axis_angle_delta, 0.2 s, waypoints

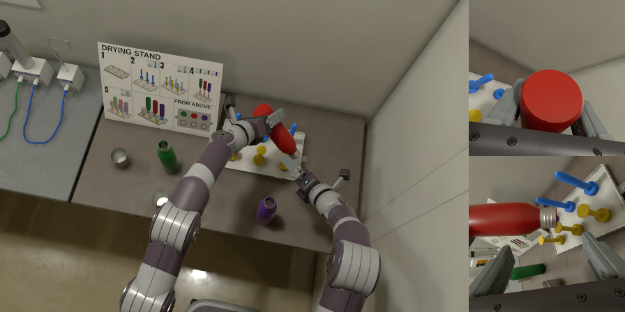R 603 -110 1048, 67 53 -52, -8 -65 -76, 94. L 715 -9 1135, 74 -49 -47, -8 -75 66, 60. Base. Camera 154 9 2193, 37 5 -93, 19 -98 2

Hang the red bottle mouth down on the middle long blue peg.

right position: 1.3 0.1 -2.3; rotation: -0.69 -0.50 0.52 15.3
left position: 3.0 -0.1 0.9; rotation: 0.77 -0.48 -0.41 14.6; gripper: 5.4
base: 0.0 0.0 0.0
